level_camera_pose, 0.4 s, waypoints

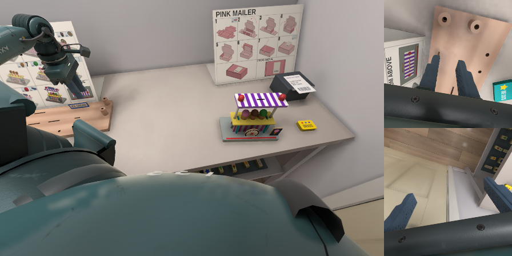R 442 135 14, 0 100 0, -67 0 74, 110. L -411 372 451, 0 100 0, 18 0 -98, 28. Base. Head 31 53. Camera 1277, 0 80 61, 100 0 0
R611534253500600500433500574110 L397593363500600500518500402028 B500500500 E500500

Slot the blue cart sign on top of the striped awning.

R611534254500600500433500574110 L384602365500600500519500402028
